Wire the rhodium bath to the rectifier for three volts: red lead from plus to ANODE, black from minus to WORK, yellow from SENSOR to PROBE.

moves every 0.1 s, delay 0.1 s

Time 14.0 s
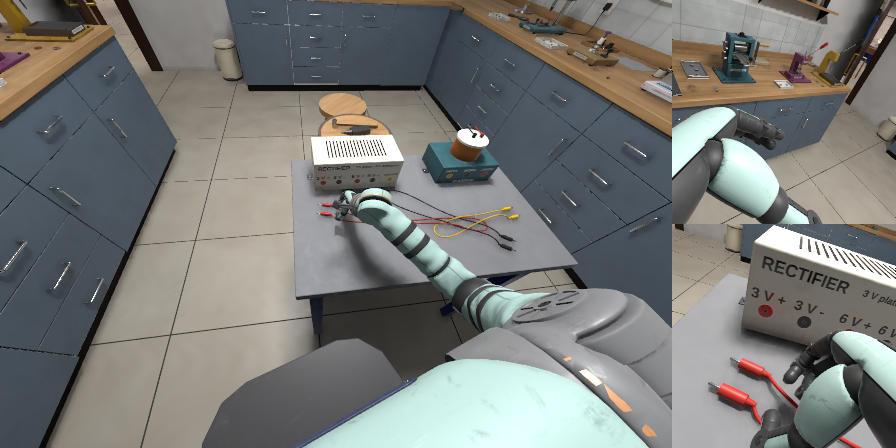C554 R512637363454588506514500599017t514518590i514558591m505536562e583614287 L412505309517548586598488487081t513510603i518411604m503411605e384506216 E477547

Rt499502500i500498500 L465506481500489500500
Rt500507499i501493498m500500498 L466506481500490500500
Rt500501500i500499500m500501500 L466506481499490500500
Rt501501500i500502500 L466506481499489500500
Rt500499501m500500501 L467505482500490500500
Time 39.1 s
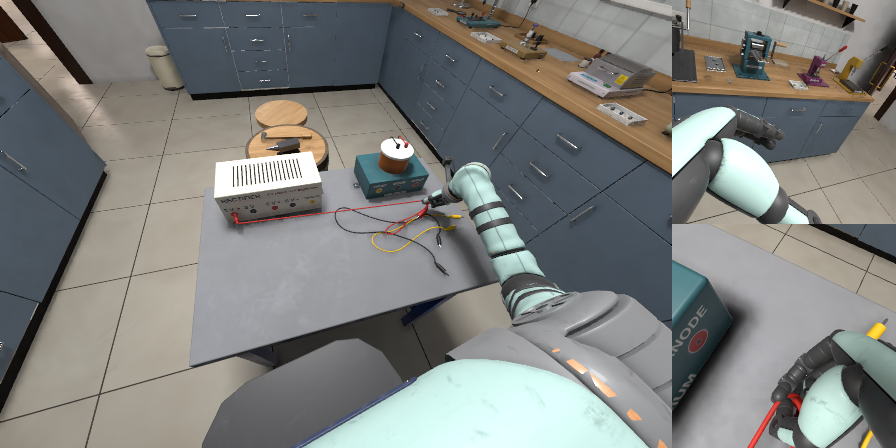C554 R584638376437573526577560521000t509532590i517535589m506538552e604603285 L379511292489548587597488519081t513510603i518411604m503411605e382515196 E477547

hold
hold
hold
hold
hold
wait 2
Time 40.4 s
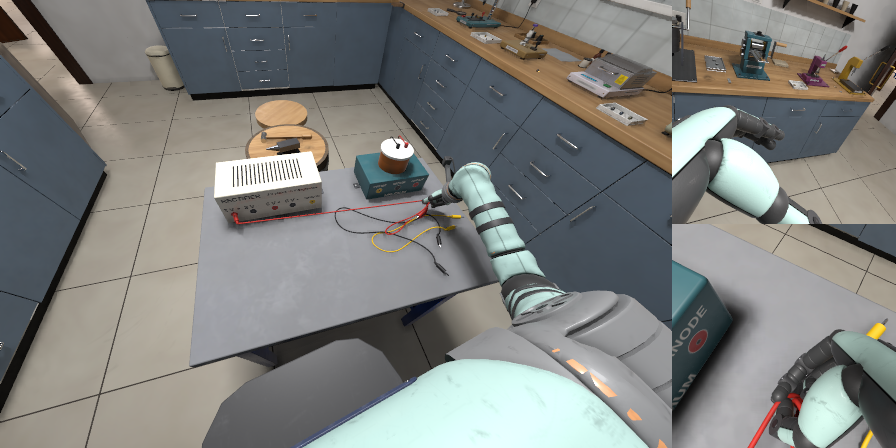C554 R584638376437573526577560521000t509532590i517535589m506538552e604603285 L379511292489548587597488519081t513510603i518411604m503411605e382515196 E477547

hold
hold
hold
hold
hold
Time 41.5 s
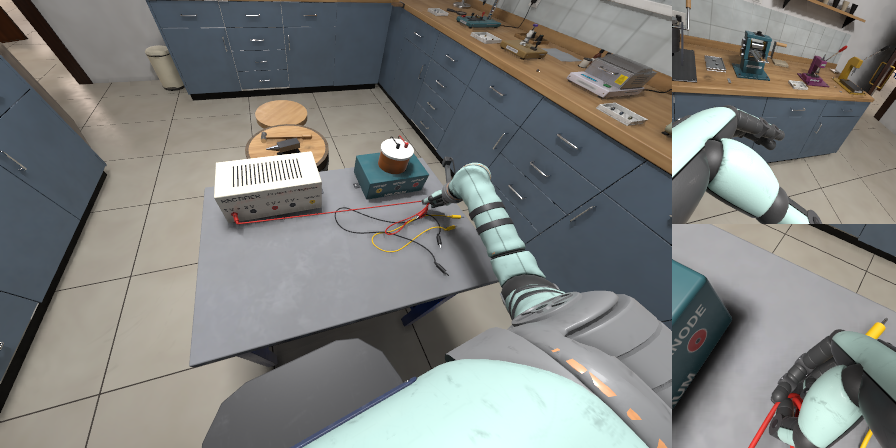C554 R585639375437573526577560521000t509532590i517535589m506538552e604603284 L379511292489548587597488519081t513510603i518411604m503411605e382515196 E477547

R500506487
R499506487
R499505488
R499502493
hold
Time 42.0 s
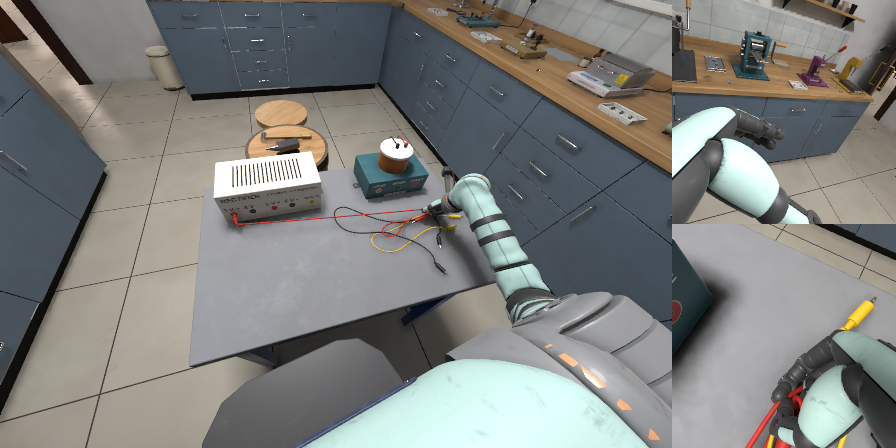C554 R584642369437573526577560521000t509533589i517535589m506538552e605606278 L379511292489548587597488519081t513510603i518411604m503411605e381515196 E477547

R499500499
hold
hold
hold
hold
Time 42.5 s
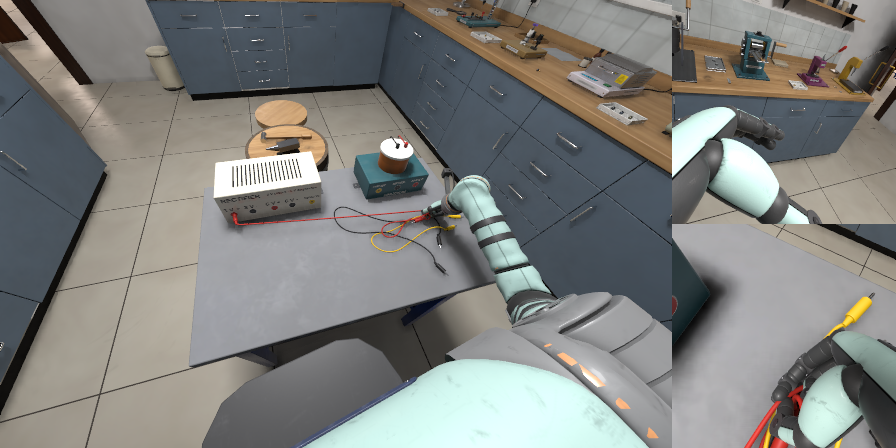C554 R584643368437573526577560521000t509533589i517536589m506538552e605606278 L379511292489548587597488519081t513510603i518411604m503411605e381515196 E477547

hold
hold
hold
Rt507514493i502494493m500500501
Rt505497503i498512504m500500503
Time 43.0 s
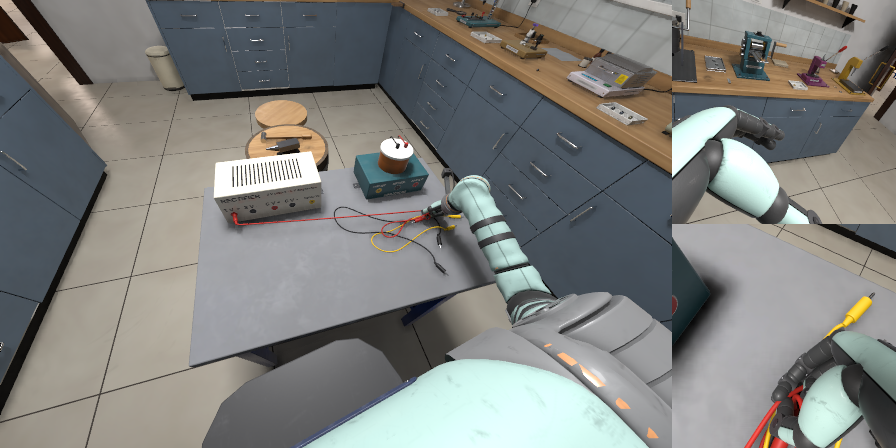C554 R584643368437573526577560521000t509533589i517536589m506538552e605606278 L379511292489548587597488519081t513510603i518411604m503411605e381515196 E477547

Rt502477506i496531507m500500506
Rt501472505i495536506m500499506
Rt505468503i496539504m500499505
Rt503485499i498524499m500500505
Rt502496500i499521499m500500504
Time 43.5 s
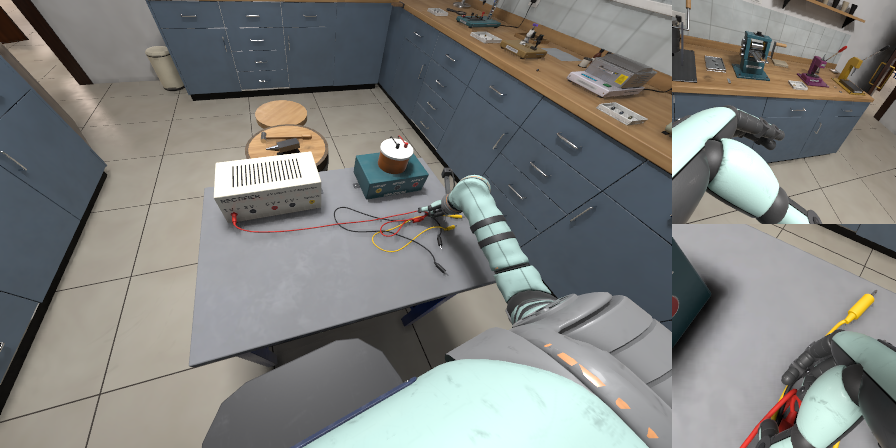C554 R583642368436573526577560521027t511509595i514562595m506537559e605606278 L379511292489548587597488519081t513510603i518411604m503411605e381515196 E477547

Ri499519499
Ri499518499
Ri499517499
hold
hold
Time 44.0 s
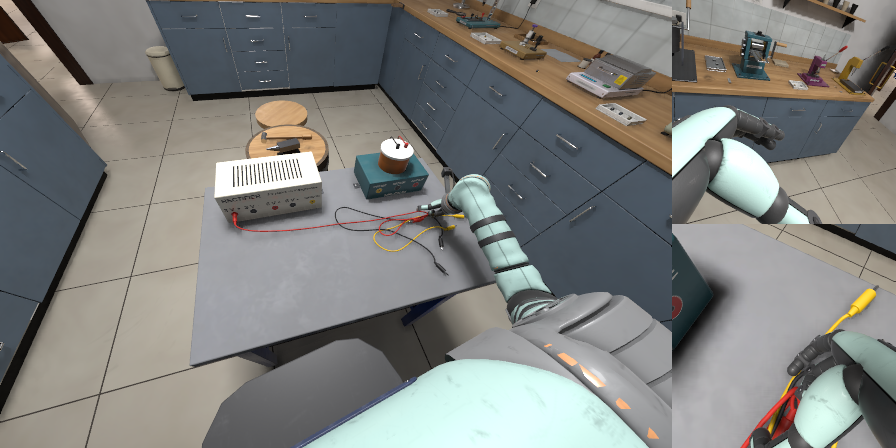C554 R583642369437573526578559522036t513505595i513572594m506537563e605606279 L379511292489548587597488519081t513510603i518411604m503411605e382515196 E477547

R504500498i499516500
R508494497
R510490496i498514500
R510486494i498508499
R508483487i499497500
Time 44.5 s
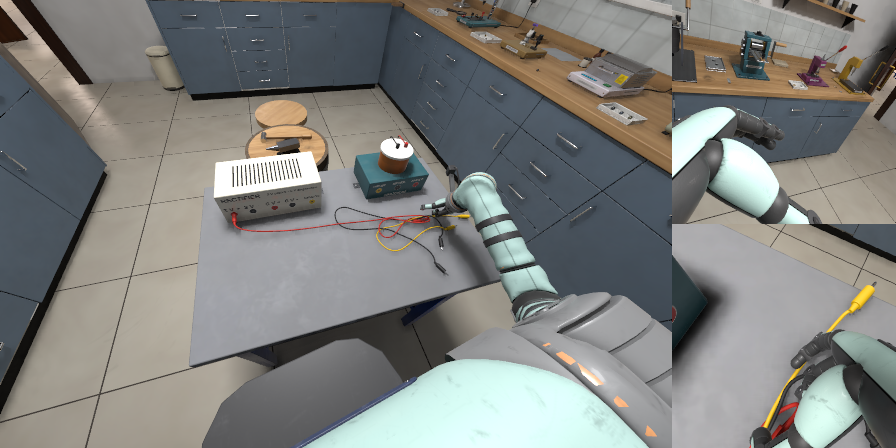C554 R586639367437573526577560521043t513506595i512585595m506537563e607604277 L379511292489549587597488519081t513510603i518411604m503411605e381515196 E477547

R506481480500500501500i501488501
R504482474i501487501e511497481
R502483471
R501485474
R501488479
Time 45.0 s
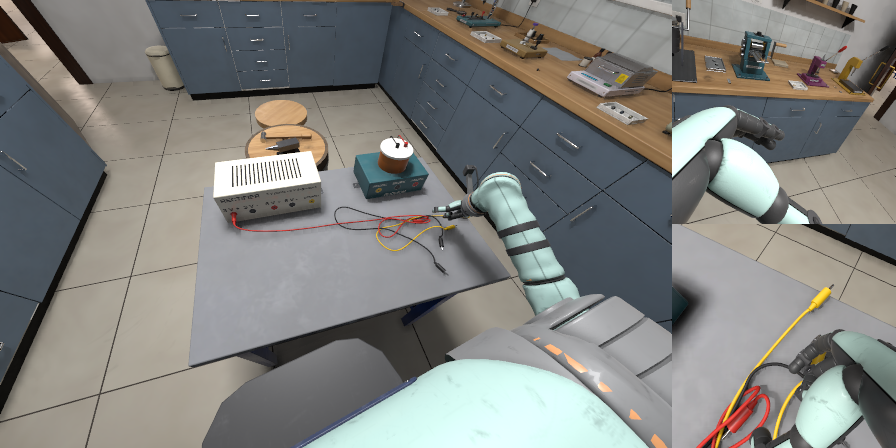C554 R589630356436572526577560521038t513505595i512575596m506537563e613601268 L379511292489548587598488519081t513510603i518411604m503411605e381515196 E477547

R501493487
hold
R500499499
hold
hold
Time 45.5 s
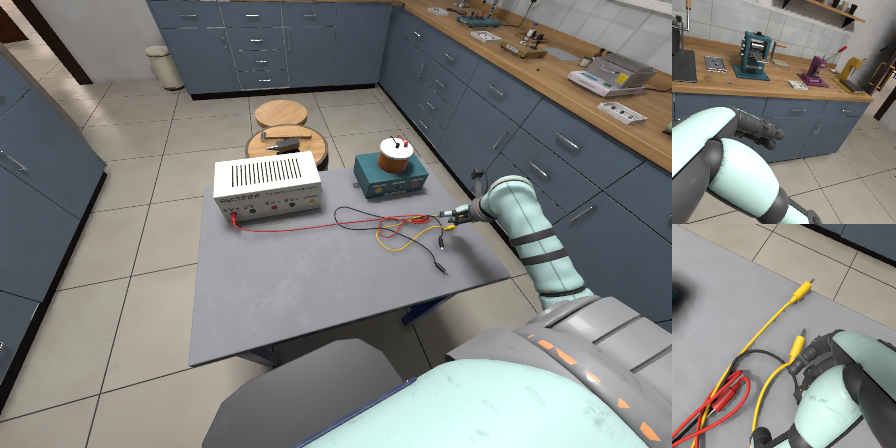C554 R590627351436572526577560521037t513506595i512574596m506537563e616600263 L379511292489548587598488519081t513510603i518411604m503411605e381515196 E477547

hold
hold
R499499498
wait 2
R501499501502494498500t500501499i501498499
R501499503505488497500t500506496i501493496
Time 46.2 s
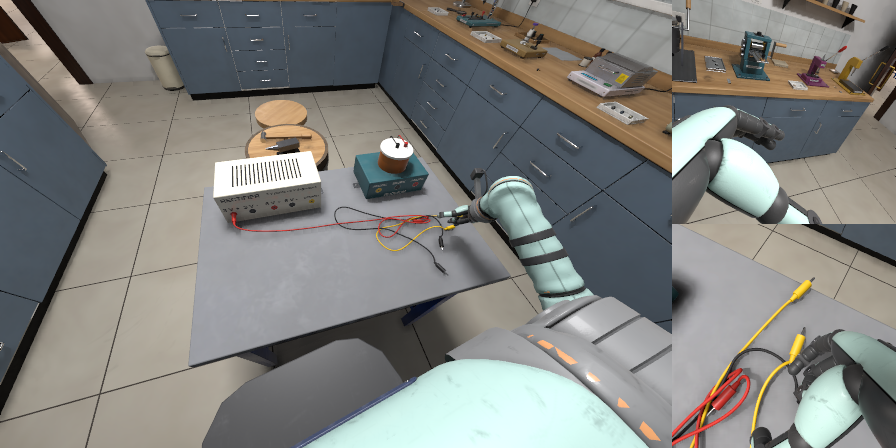C554 R589627350436572526577560521037t513506595i512574596m506537563e616600263 L379511292489548587597488519081t513510603i518411604m503411605e381515196 E477547

R501500505508483495500t501511496i501488496
R501501506511479494500t501511497i501489497
R501501506512477493500t501509498e492509495
R501501506512476493500t500503499i501495500e493508497
R501500507512475493500e495505499
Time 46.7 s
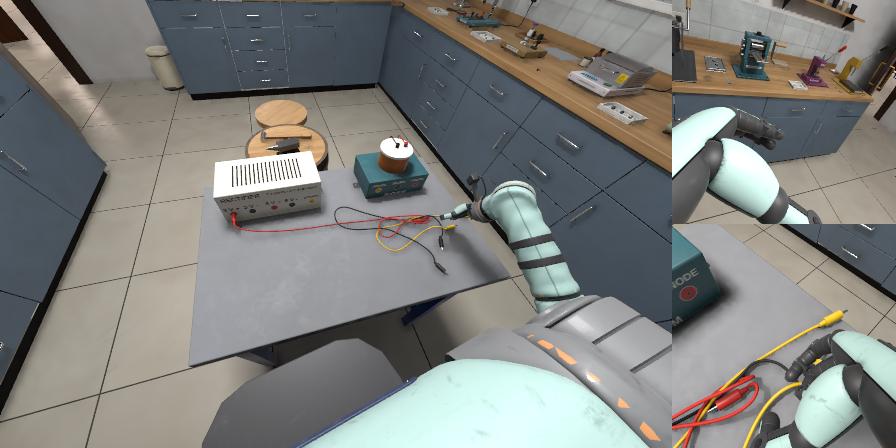C554 R590628353436575515569547555019t514517591i514561591m506537563e614603261 L379511292489548587598488519081t513510603i518411604m503411605e381515196 E477547

R501500507512475493500
R501501507512476493500t500501500i500499500
R501502507513476493500
R501502507513475492500t501503500
R500503506512475492500i500496499m500500499
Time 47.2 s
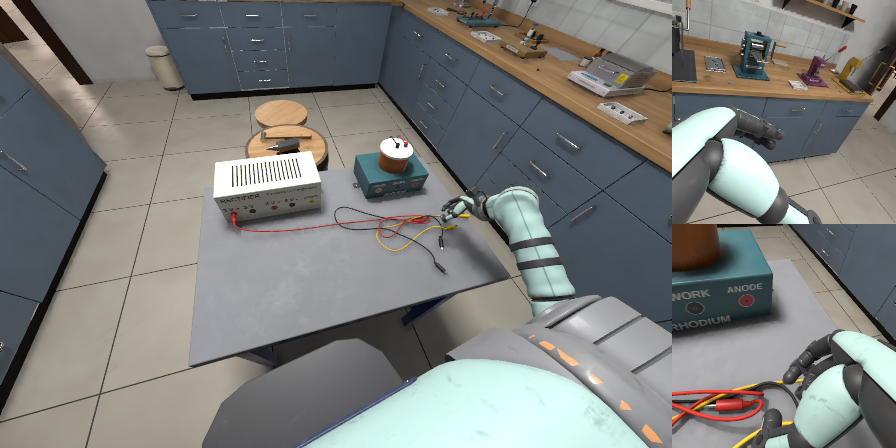C554 R590630357442581504539523589016t514519590i514558592m506537563e612604262 L379511292489548587598488519081t513510603i518411604m503411605e381515196 E477547

R499505506512476493500t500501500i500499500e495503508
R498507506511478494500t500503499i500497499e492505509
R495513503507485495500t500501500i500502500
R493516500503493498500
R496510499
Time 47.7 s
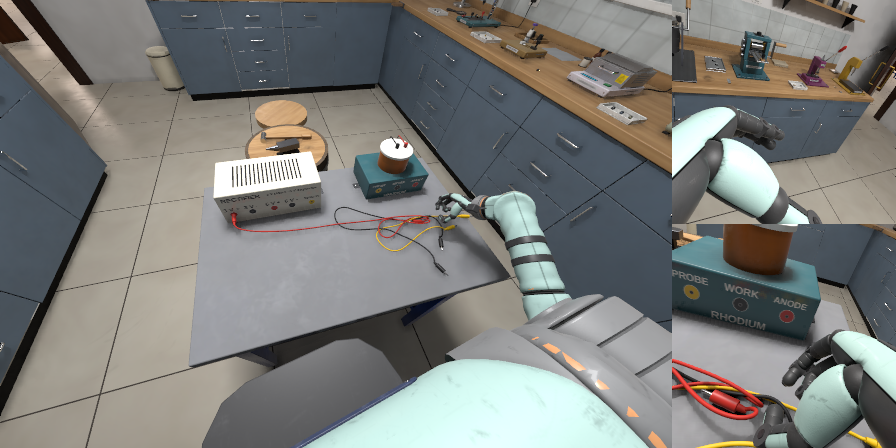C554 R589635361452588499501501600012t514522590i514556591m506537562e609606265 L379511292489548587598488519081t513510603i518411604m503411605e381515196 E477547

R499502499t500499500
R500499499
hold
R499498498500500499500t500502500i500498500
R492498493501499495500
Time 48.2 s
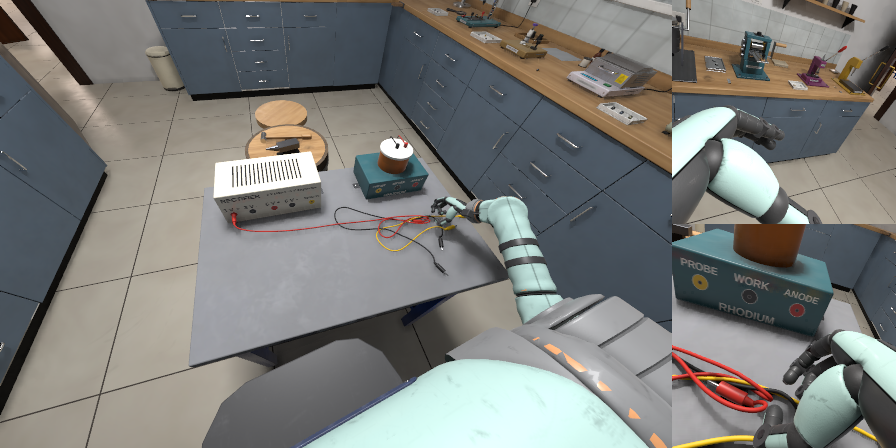C554 R588638361452588499499501600013t514521590i514558591m506537562e608607265 L379511292489548587598488519081t513510603i518411604m503411605e381515196 E477547

R485498488501498491500t500508497i501492497m500500498
R482500487501498490500t500501500i500499500m499500500
R483504489501498491500t501507498i501494498m500500499
R488508493t500498502i499502502m500500502
R494509497t500498501m500500501
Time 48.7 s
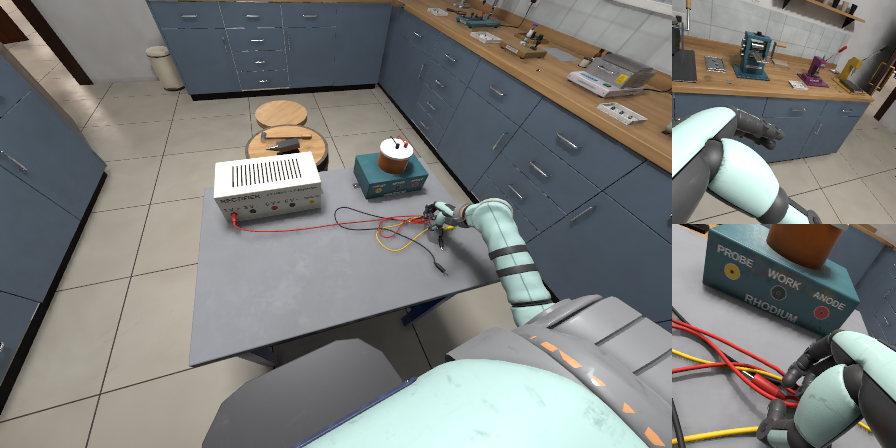C554 R581640356466594499496499600005t515527589i515552590m505537561e607609261 L379511292489548587597488519081t513510603i518411604m503411605e381515196 E477547

R498506499500500500500
hold
Ri500501500
hold
R500499499
R500502499
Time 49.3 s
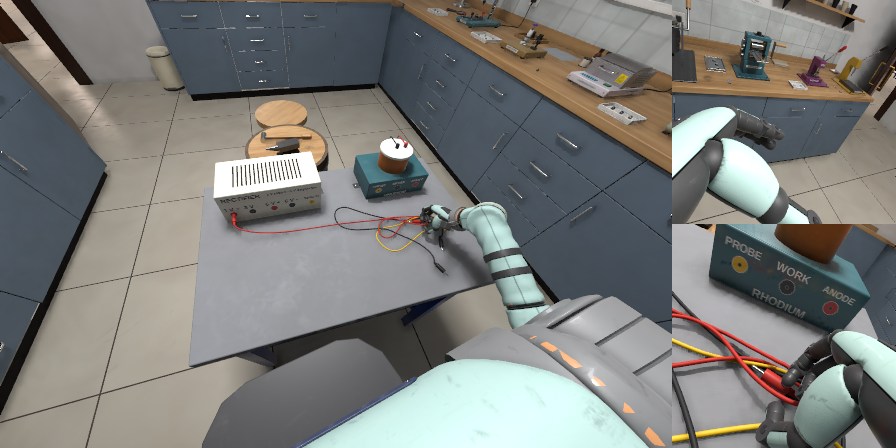C554 R580642355466594499496499600009t514524590i515555592m505537562e606610260 L379511292489548587598488519081t513510603i518411604m503411605e381515196 E477547

R500506499
hold
hold
hold
Rt500505500i500495500
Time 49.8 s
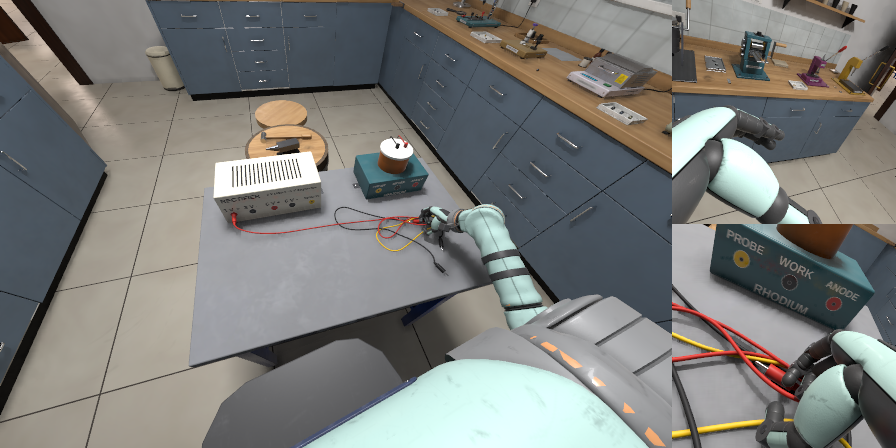C554 R580644355466594499496499600009t514524590i515555592m505537562e605611260 L379511292489548587597488519081t513510603i518411604m503411605e381515196 E477547

hold
hold
Ri501495500
Ri501495500
Ri501495500
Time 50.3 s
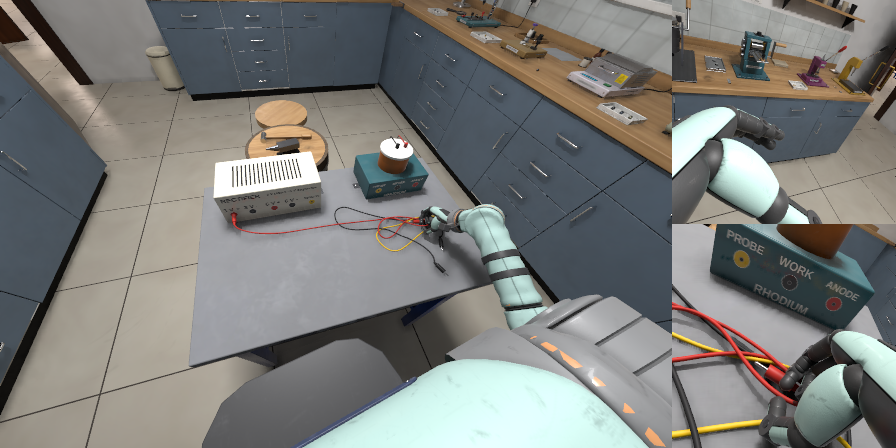C554 R580644355466594499496499600002t515529590i515550592m505537562e605611260 L379511292489548587597488519081t513510603i518411604m503411605e381515196 E477547

Rt500502500i500495500
Rt500503500i500495499
Rt500504500i500495499
Rt500504500i501495499
Rt500504500i501495498
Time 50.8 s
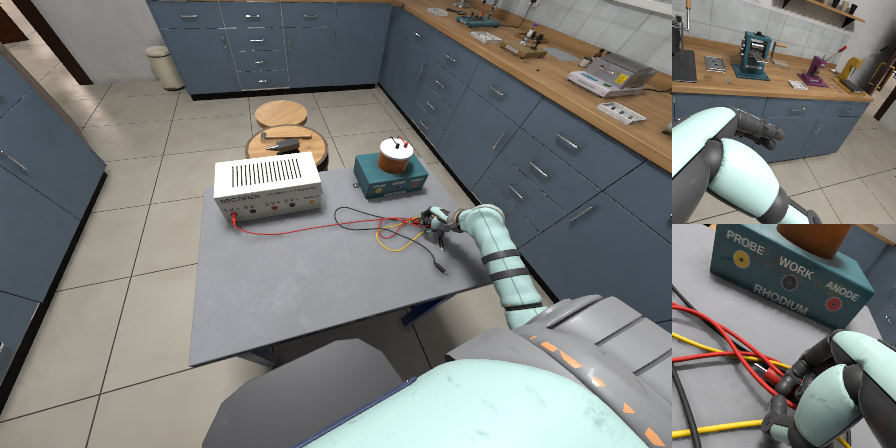C554 R580644355466594499496499600000t514531591i516544592m505537562e605611260 L379511292489548587597488519081t513510603i518411604m503411605e381515196 E477547

Rt501503498i501496497
Rt502512493i503489492m500500498
Rt503518488i504483486m500500497
R501496498t504520487i505481485
R503489494m500500497e503499497
